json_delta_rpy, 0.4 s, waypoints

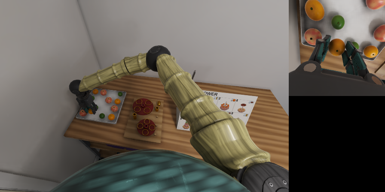R 687 248 83, 0 0 -100, -39 -92 0, 45. Base. Head -13 50. Camera 126 -16 813, 63 -14 -76, -22 -98 0

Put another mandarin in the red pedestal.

{"arm": {"position": {"x": -3.9, "y": -147.1, "z": 26.9}, "rotation": {"roll": 0.1, "pitch": 0.4, "yaw": -21.0}, "grip": 0.37}}
